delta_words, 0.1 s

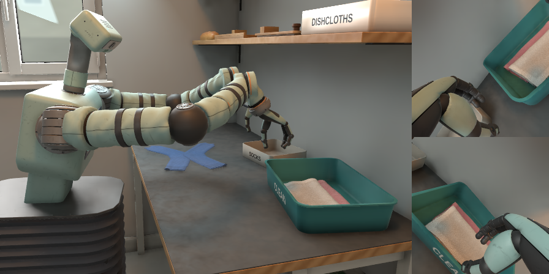R 205 286 1070, 0 100 0, 99 0 12, 40, tips 13 13 105, 18 66 105, 4 66 105. L 178 286 1279, 0 100 0, -99 0 -12, 40, tips 13 -13 104, 18 -66 105, 3 -66 105. Base. Camera 1272, 0 24 97, 100 0 0

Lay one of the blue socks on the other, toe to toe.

R right 0 open 1i500500500 L right 1 down 1 close 1t500500500i500500500m500500500 B474550516
